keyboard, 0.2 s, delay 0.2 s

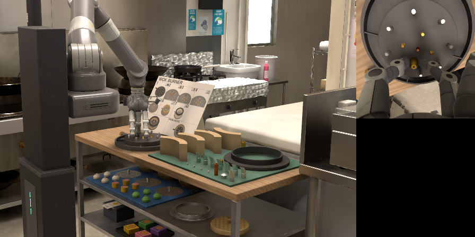R -181 568 2364, 0 100 0, 14 0 -99, 19, tips 0 -26 176, 30 119 162, 0 16 178, -30 124 157. Camera 632, 0 21 98, 100 -1 0

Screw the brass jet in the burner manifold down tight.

> e2 x18 thumb 0 12 -6 index 0 -7 6 middle 0 -17 -11 ring 0 -5 4
